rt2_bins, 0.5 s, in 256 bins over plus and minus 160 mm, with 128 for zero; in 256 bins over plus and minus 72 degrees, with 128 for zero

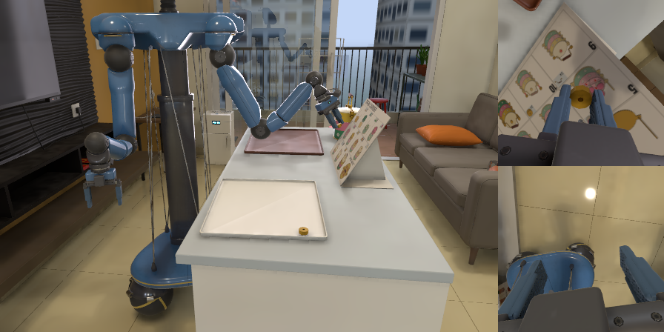R 452 -272 787, 5 0 -100, 0 -100 0, 94. L 224 709 979, 17 48 -86, -28 86 43, 27. Base. Camera 1753 32 1361, -93 16 -34, 18 98 -1

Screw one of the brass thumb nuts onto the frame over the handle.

0 128 128 128 128 128 128 0 63 180 147 119 124 159 255 128 128 128
